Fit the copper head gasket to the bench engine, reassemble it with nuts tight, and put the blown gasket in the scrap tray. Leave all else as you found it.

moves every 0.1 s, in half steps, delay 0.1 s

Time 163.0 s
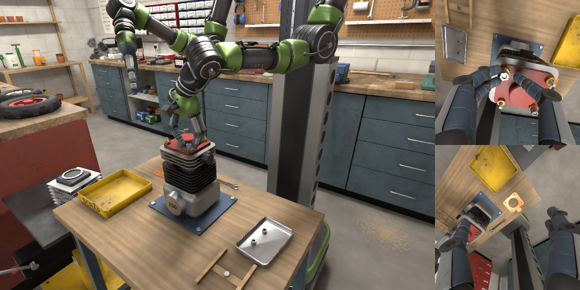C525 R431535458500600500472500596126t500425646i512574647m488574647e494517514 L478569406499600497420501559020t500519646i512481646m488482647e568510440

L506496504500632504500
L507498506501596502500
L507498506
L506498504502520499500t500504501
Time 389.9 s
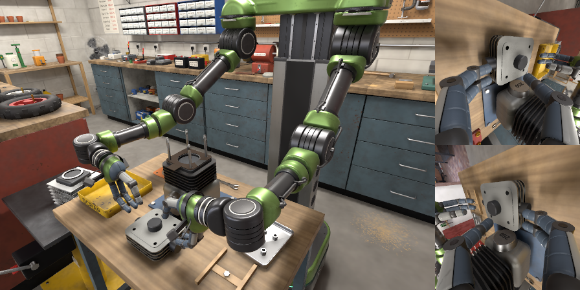C525 R437607394553574459441567545049t500467645i512533646m488533647e463565480 L470607368447574541441433545054t500536646i512465646m488466646e565571406

R503440501e496434495 L501440502e497436497
R503444501e496434495 L501444502e496438495
R503444501e496438495 L501444502e496438495
R503444503e497438497 L503446503e497440497
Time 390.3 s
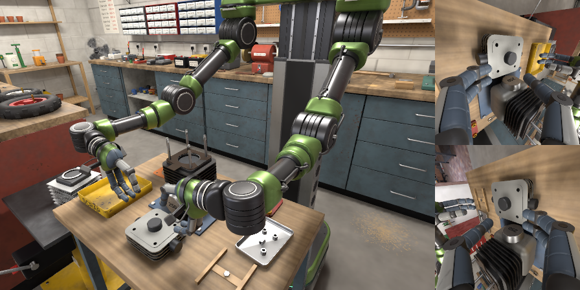C525 R437598393553574459441567545049t500467645i512533646m488533647e463556480 L470597368447574541441433545054t500536646i512465646m488466646e565562406

R503442503e497438497 L503442503e497438497
R503442503e496436495 L503444503e496438495
R503444503e496436495 L503444501e496436495
R503442503e496436495 L503444501e496438495
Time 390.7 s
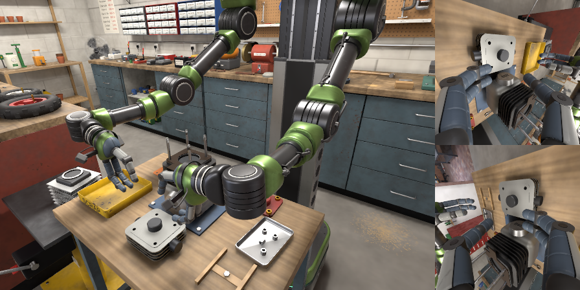C525 R437589393553574459441567545049t500467645i512533646m488533647e463547480 L470588368447574541441433545054t500536646i512465646m488466646e565553406

R503444503e496436495 L503444501e496438495
R503442503e496436495 L503442501e496438495
R503442503e496436495 L503442503e496438495
R503442503e496436495 L503442503e496438495
